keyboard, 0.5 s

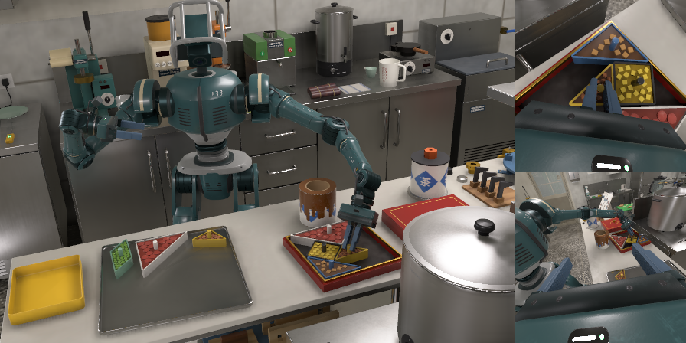R -407 623 1654, 97 24 9, 12 -10 -99, 110. L 223 949 1441, -35 78 -53, -83 0 55, 13. Base. Camera 1008, -2 43 90, 100 6 0

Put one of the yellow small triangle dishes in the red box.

L> f3 z11
